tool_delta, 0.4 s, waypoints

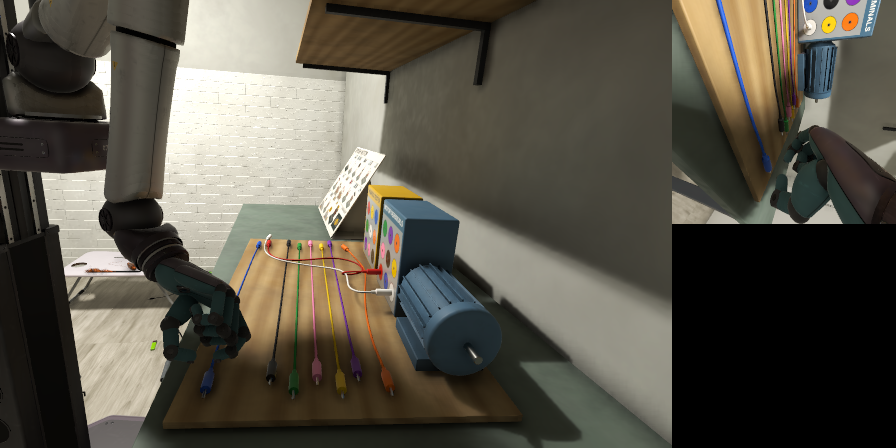R -145 289 371, 14 67 -73, 98 0 19, 9, tips 18 30 106, 18 64 108, 7 44 74, -10 40 66, -22 39 60. Base. Camera 1154, 2 26 97, 100 -6 0

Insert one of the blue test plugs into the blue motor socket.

R525503520502500501500t500500500i500500500m500500500r500500500l501500499
